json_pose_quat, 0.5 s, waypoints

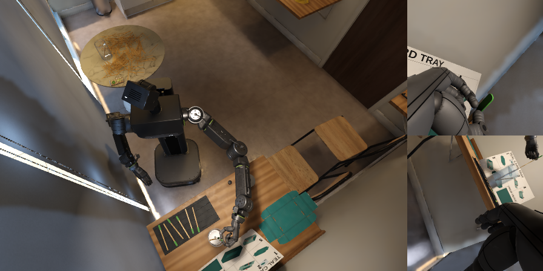R 301 -171 797, 45 4 -89, 56 77 32, 81, tips 13 -10 103, 18 89 104, 3 90 105, -11 90 102, -24 88 86. L 721 250 1134, 30 -93 -20, -95 -30 1, 0, tips 15 -28 90, 16 -46 91, 5 -37 56, -8 -34 50, -18 -34 46. Base. Camera 676 181 2205, -42 5 -91, 13 99 0
{"right": {"position": [0.301, -0.171, 0.797], "rotation": [0.210, 0.328, 0.916, 0.098], "gripper": 0.081, "thumb": [0.013, -0.010, 0.103], "index": [0.018, 0.089, 0.104], "middle": [0.003, 0.090, 0.105], "ring": [-0.011, 0.090, 0.102], "little": [-0.024, 0.088, 0.086]}, "left": {"position": [0.721, 0.250, 1.134], "rotation": [0.376, 0.628, -0.455, 0.507], "gripper": 0.000, "thumb": [0.015, -0.028, 0.090], "index": [0.016, -0.046, 0.091], "middle": [0.005, -0.037, 0.056], "ring": [-0.008, -0.034, 0.050], "little": [-0.018, -0.034, 0.046]}, "base": [0.000, 0.000, 0.000]}

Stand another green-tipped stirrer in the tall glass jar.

{"left": {"position": [0.719, 0.254, 1.044], "rotation": [0.371, 0.633, -0.458, 0.501], "thumb": [0.015, -0.031, 0.089], "index": [0.016, -0.044, 0.090], "ring": [-0.008, -0.035, 0.050], "little": [-0.017, -0.034, 0.046]}}
